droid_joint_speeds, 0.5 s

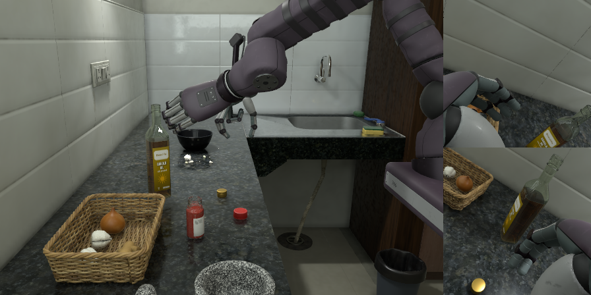R joints 4 17 -14 105 18 23 -36, 577 -365 193, -2 17 -99, 100 5 -2, 57, tips 15 6 140, 24 79 140, 7 78 140, -9 32 71, -22 32 63. L joints -22 36 2 92 34 3 22, 692 -118 309, 12 -86 -49, -96 -23 16, 100, tips 15 15 139, 21 -99 141, 4 -99 140, -12 -100 136, -28 -103 121. Torso joints 590. Camera 642 752 467, -1 -96 -27, -100 1 0

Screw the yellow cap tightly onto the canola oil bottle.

[0.10, 0.41, 0.17, -0.08, 0.00, -0.36, -0.20, 0.50, 0.000, 0.000, 0.000, 0.000, 0.000, 0.000, 0.000, 0.000, 0.000, 0.000, 0.000, 0.000, 0.000, 0.000, 0.000, -0.06, 0.76, 0.19, -0.55, -0.14, -0.64, 0.10, 0.13, 0.000, 0.000, 0.000, 0.000, 0.000, 0.000, 0.000, 0.000, 0.000, 0.000, 0.000, 0.000, 0.000, 0.000, 0.000, -0.001]
